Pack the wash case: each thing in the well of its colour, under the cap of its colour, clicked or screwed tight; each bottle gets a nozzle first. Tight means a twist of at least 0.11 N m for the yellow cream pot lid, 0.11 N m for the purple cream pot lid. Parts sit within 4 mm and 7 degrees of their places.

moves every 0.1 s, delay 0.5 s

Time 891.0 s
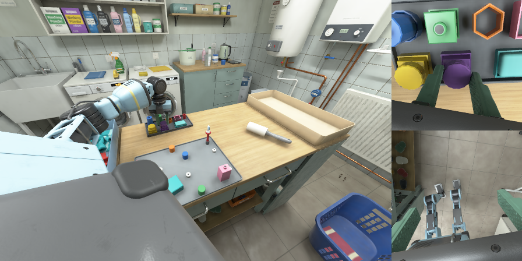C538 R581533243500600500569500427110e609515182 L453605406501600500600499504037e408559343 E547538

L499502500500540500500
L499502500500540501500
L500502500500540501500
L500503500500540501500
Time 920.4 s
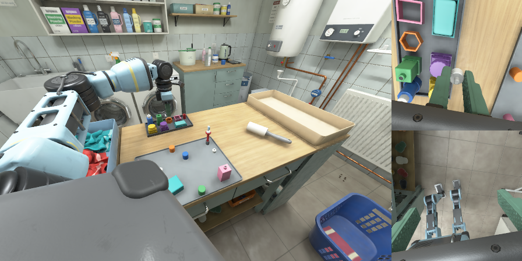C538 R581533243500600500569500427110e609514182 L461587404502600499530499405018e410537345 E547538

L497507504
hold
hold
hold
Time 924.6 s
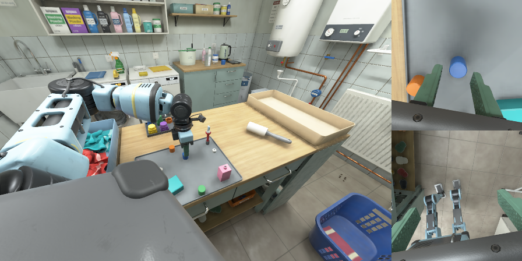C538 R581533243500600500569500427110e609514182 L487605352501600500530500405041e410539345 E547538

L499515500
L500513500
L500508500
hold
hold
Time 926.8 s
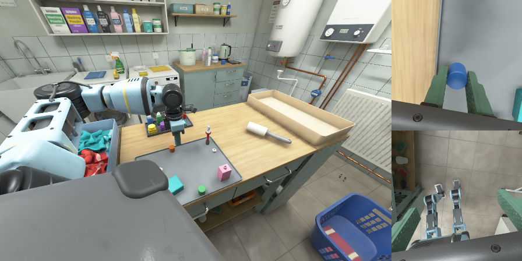C538 R581533243500600500569500427110e609514182 L477598364502600499530498405026e403541342 E547538

L460493545
L461496544
L463498542e511492507
Re499498499 L469501535e513491508
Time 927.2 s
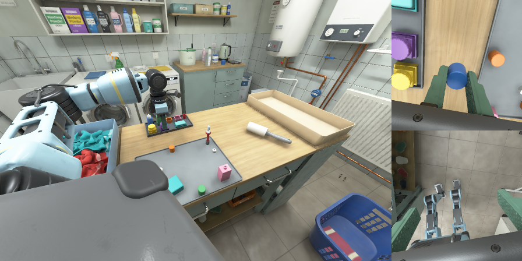C538 R581533243500600500569500427110e609514182 L459591384502600499530499405026e397543337 E547538

L477504527
L485506518
L493505510
L497504504
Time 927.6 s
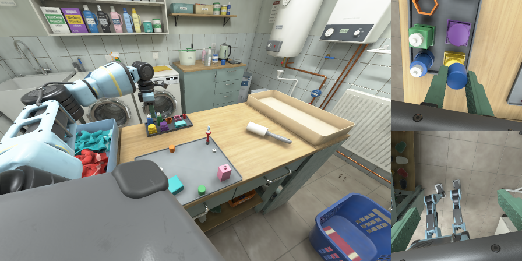C538 R581533243500600500569500427110e609514182 L442588403503600499530498405026e398543338 E547538

hold
hold
hold
L500501500
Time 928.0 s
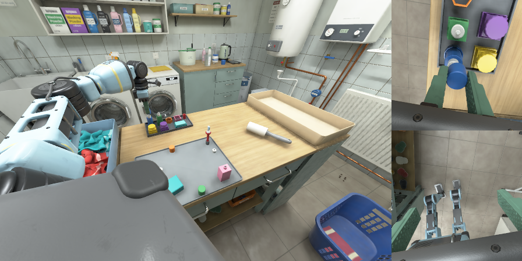C538 R581533243501600500569500427110e609514181 L433590413502600500530499405026e403540341 E547538

L500503501
L500505501
L500506500
L500506500
L500505500
L500505500
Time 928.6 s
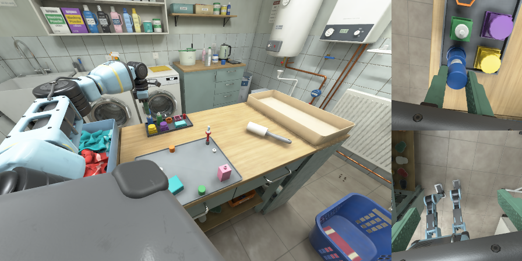C538 R581533243500600500569500427110e609514181 L432590414502600500530500405026e404540342 E547538

L500505500
L500505500
L500506500
L500506499
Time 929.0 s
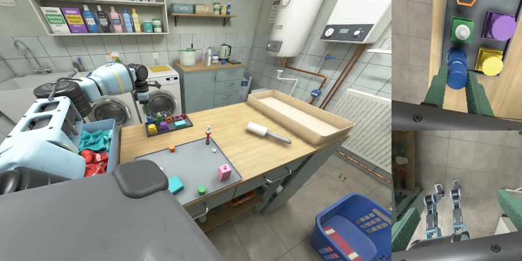C538 R581533243500600500569500427110e609514181 L432593414502600500530500405026e404540342 E547538

L500505500
L500505500
L500507500
L500509500
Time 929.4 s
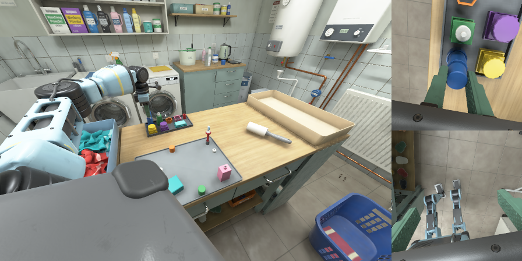C538 R581533243500600500569500427110e609514181 L432595414502600500530500405026e404541342 E547538

L500511500
L499513500
L499515500
L500502502500500500500
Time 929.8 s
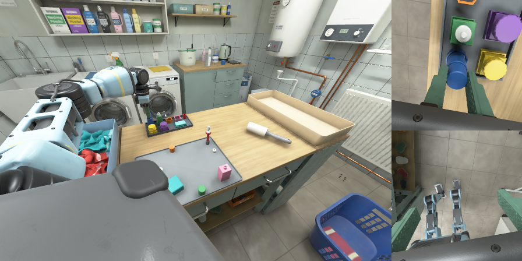C538 R581533243501600500569500427110e609514182 L432597414502600501530500405026e404541342 E547538

L499501501
L499501500499500500500
hold
hold
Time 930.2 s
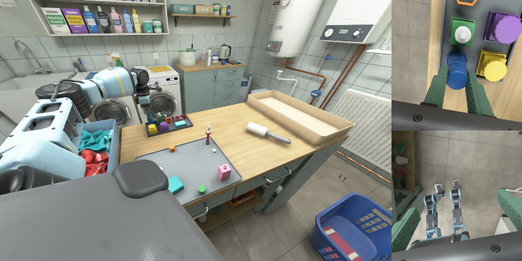C538 R581533243500600500569500427110e609514182 L433597415502600501530501405026e404541342 E547538

hold
L500501500500500501515
L499501499
hold
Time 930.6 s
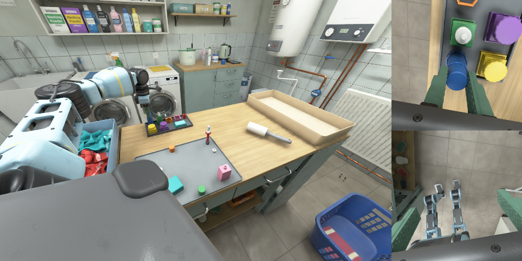C538 R581533243500600500569500427110e609514181 L432597414503600501530500405026e404541341 E547538

L500500500499500500500
hold
L501494500
L501486498
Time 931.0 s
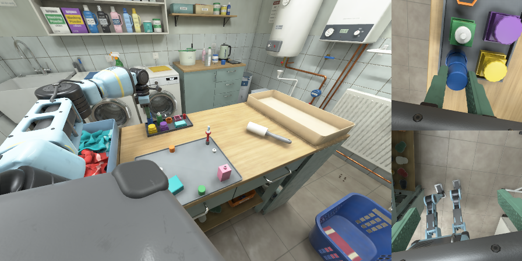C538 R581533243500600500569500427110e609514181 L432597414502600501530500405028e404542342 E547538

L506475491
L513465482
L522466470
L530474458499500501500
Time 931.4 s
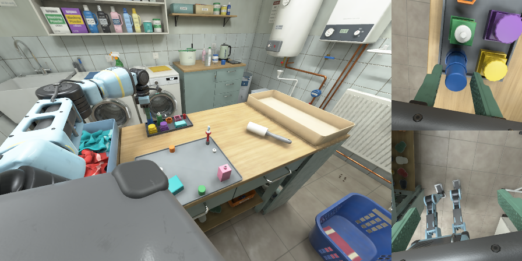C538 R581533243501600500569500427110e609514181 L432597414502600500530500405041e404541342 E547538

L535484451
L537493448
L537501447
L538505447
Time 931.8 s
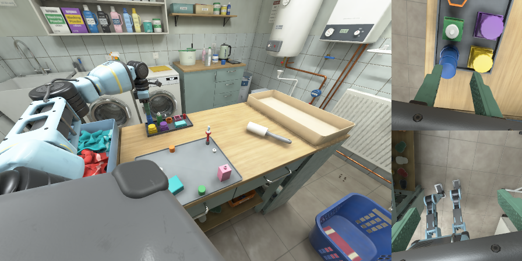C538 R581533243501600500569500427110e609514181 L435587410502600500530500405041e401541340 E547538

L537508447
L538510447
L538513447
L537515447e513493509
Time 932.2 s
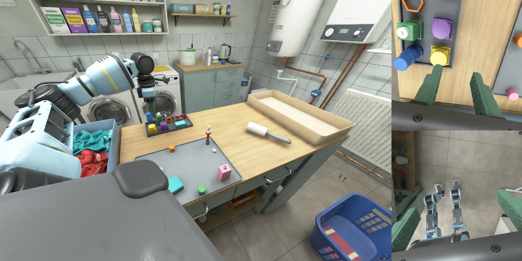C538 R581533243500600500569500427110e609514181 L449579390500600500530500405041e396542336 E547538

Re499498499 L537517448e519489512
L537518448
L536519448
L536520448
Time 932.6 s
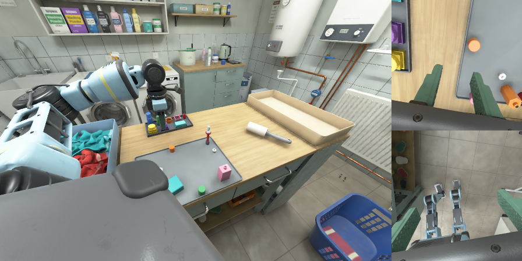C538 R581533243500600500569500427110e609514181 L465582367500600500530500405041e396543336 E547538

L535522450e548487518
L534523452e552488517
L529523459e550493513
L523521467
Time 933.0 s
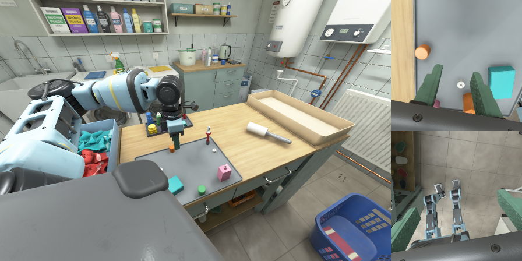C538 R581533243500600500569500427110e609514181 L481589344500600500530500405041e404539342 E547538

L515517477
L509512487
L504507494
L501503498
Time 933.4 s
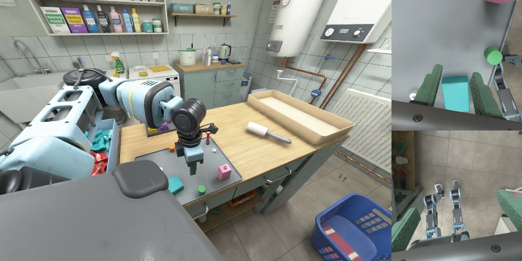C538 R581533243501600500569500427110e609513181 L496598323499600500530500405041e424534350 E547538

hold
hold
L501507500499500499500
L502513501
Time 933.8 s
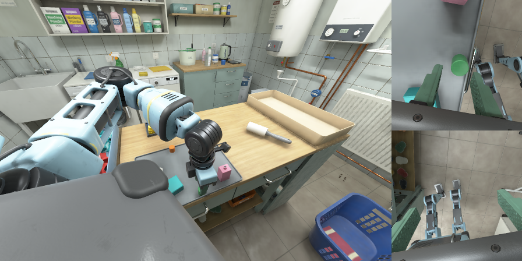C538 R581533243501600500569500427110e609513181 L503605312499600499530499405041e439534352 E547538

L501514501
L500512500
L500507500
L500502500
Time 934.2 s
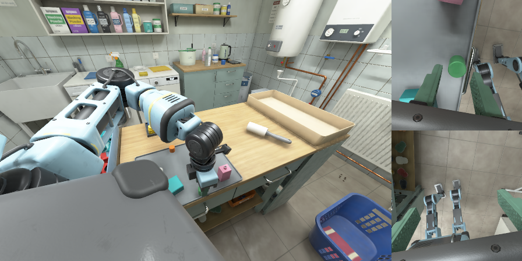C538 R581533243501600500569500427110e609513181 L503606312500600499530499405041e439534352 E547538

hold
hold
L500500500500500500460
hold
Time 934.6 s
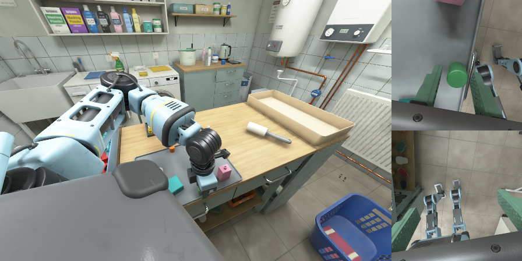C538 R581533243500600500569500427110e609513181 L504612312500600498530498405041e440537353 E547538

hold
hold
hold
hold
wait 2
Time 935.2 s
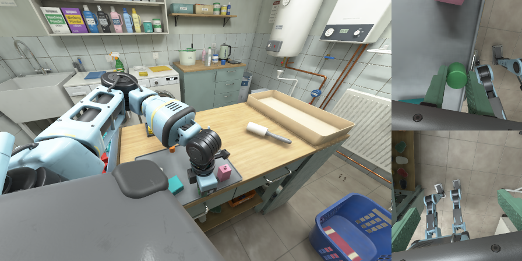C538 R581533243500600500569500427110e609513181 L504612312501600498530498405026e440538353 E547538

L498493503
L496486508
L488481521501500500500
Re500500500 L480480536e456495492
L474480547e448500488
L471482553e449506485
L469485555e455510484
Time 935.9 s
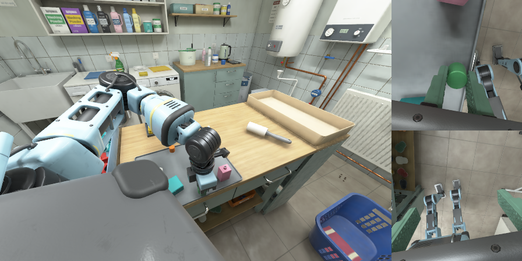C538 R581533243500600500569500427110e609513181 L503610313501600498530498405026e439537353 E547538

L469487555e463509484
L469488556
L469489556
L469491556
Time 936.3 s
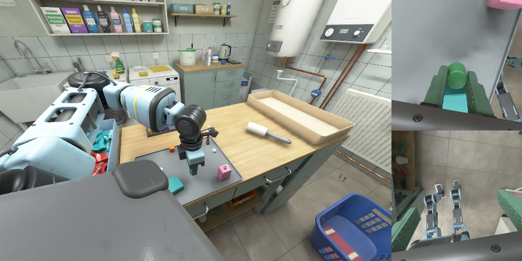C538 R581533243500600500569500427110e609514181 L494601330501600499530498405026e422536349 E547538

L469491557
L469492557
L469492556
L469493557
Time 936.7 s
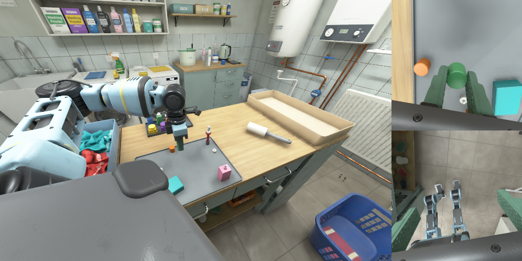C538 R581533243500600500569500427110e609514181 L481595354502600498530498405026e405540342 E547538

L470494557
Re500501500 L470496557e516491509
L471497554502500501500e521488511
L475497548
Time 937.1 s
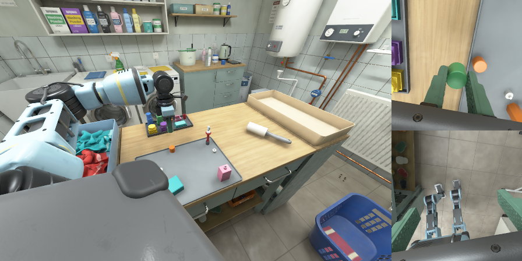C538 R581533243500600500569500427110e609514181 L467591379502600498530498405026e400542339 E547538

L480500539
L486504528
L493506517
L497504508
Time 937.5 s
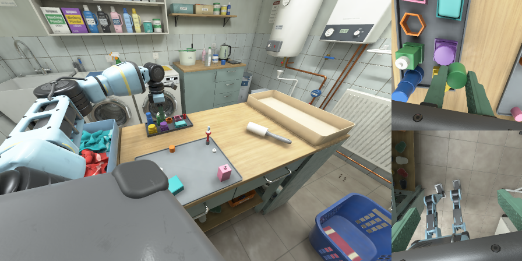C538 R581533243500600500569500427110e609513181 L453589403502600498530498405026e404540342 E547538

L500501503
hold
hold
hold
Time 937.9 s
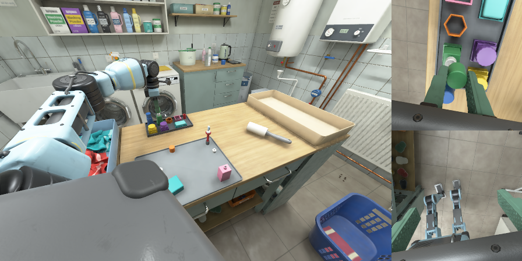C538 R581533243501600500569500427110e609513181 L445590418502600500530499405026e414537346 E547538

L501502500
L501505501
L501506501
L500505500
L500505499
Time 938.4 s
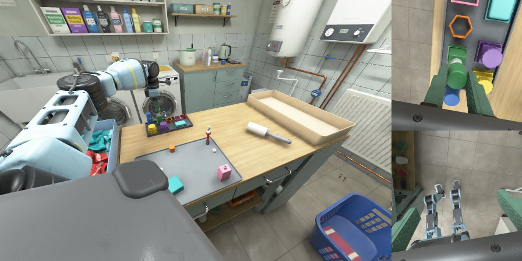C538 R581533243500600500569500427110e609513181 L445590419502600500530500405026e416537347 E547538

L500505500
L500505500
L500505500
L500506500
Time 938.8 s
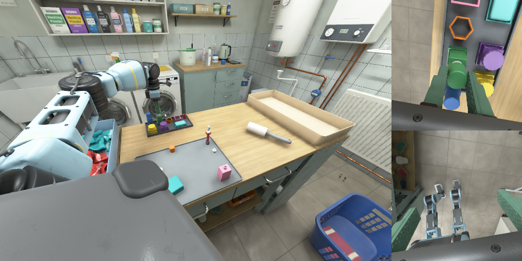C538 R581533243500600500569500427110e609513181 L445592420502600500530500405026e416538347 E547538

L500506500
L500505500
L500505500
L500507500
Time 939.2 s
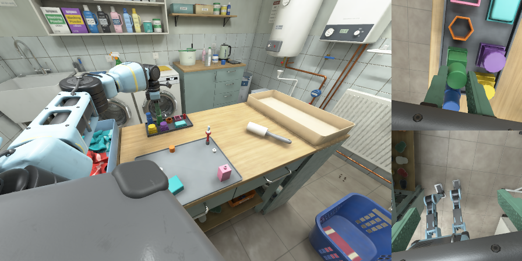C538 R581533243500600500569500427110e609513181 L445594420502600500530500405026e416538347 E547538

L500508501
L500511501
L500512501
L500514500
